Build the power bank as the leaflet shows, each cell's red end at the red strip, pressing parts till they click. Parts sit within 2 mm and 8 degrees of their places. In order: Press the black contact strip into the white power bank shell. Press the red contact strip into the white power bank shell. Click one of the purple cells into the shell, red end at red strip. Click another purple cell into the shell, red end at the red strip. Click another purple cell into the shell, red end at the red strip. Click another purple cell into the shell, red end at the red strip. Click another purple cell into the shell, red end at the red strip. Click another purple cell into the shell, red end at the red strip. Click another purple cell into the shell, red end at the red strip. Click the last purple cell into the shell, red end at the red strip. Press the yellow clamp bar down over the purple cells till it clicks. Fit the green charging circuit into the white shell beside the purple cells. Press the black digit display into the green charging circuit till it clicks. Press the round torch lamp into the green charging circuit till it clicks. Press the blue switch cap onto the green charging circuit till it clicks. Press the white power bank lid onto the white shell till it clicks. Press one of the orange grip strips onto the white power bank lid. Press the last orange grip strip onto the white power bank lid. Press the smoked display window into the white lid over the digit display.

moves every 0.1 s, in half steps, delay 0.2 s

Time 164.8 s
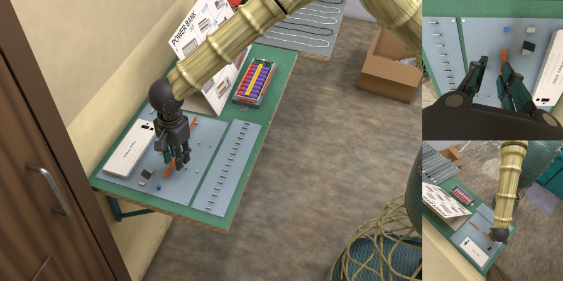C548 R472716430502600500418501557030e568593455

R463510446500482500500
R475512465499490503500
R488514481499496503500
R495510493
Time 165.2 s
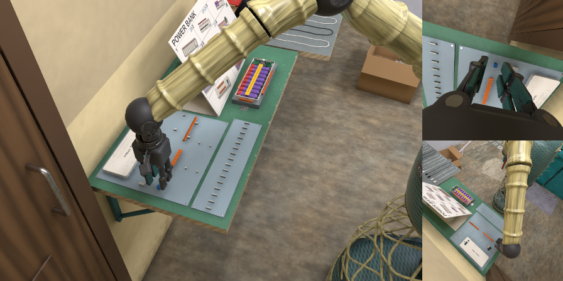C548 R461717415502600501407501538030e561604449

hold
hold
R503498501
R501500502500500500486
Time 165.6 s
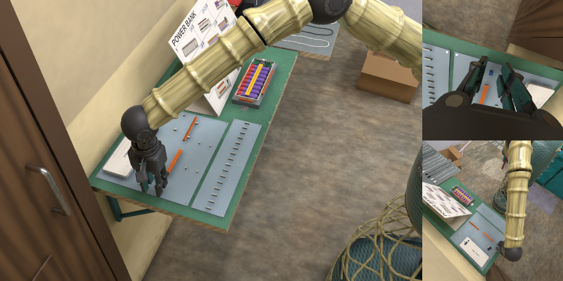C548 R459719412501600500407501536030e559606448

R499510503
R500520504
R499522503
R500520500
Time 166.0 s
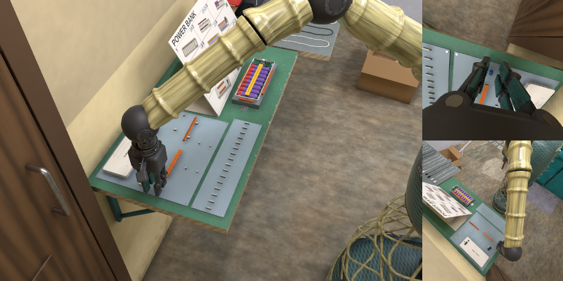C548 R459720413501600500407501536015e559607448

R502514499
R500508500
R500504500
hold
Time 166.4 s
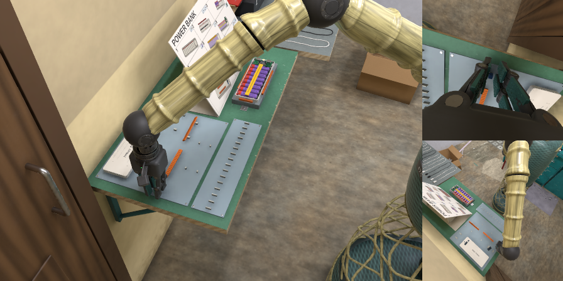C548 R459724413501600500407501536016e558608448

R502500499500500500491
hold
R500498500
R500498500500500500497
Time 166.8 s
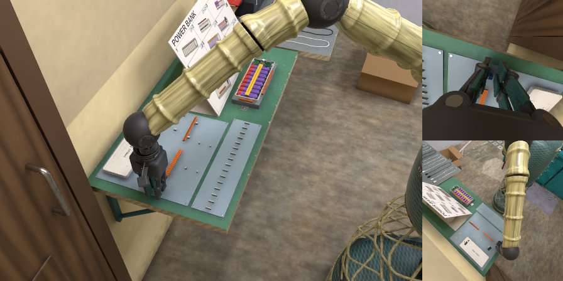C548 R459725413501600500407501536013e558609448

hold
hold
R500490500
R500480500
